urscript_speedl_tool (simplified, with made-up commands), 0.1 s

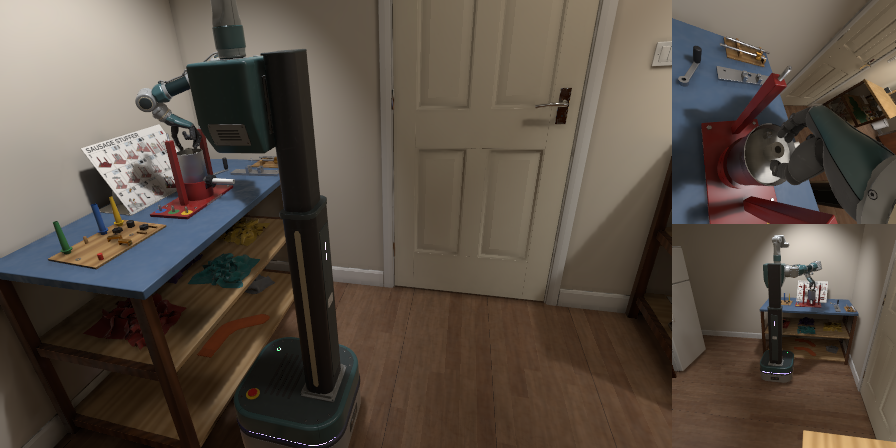R -617 365 1579, 2 100 0, 85 -1 52, 36, tips 15 21 124, 24 72 125, 7 73 125, -10 41 64, -22 40 58. Base. Camera 1349, -3 43 90, 100 7 0

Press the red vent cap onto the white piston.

speedl(in_tool([-0.074, 0.008, -0.049, 0.42, 0.07, -0.61]), a=5)
rq_move(175)
set_thumb([0.000, 0.000, 0.000])
set_index([0.000, 0.000, 0.000])
set_middle([0.000, 0.000, 0.000])
set_ring([0.000, 0.000, 0.000])
set_little([0.000, 0.000, 0.000])
set_base([0.000, 0.000, 0.00])
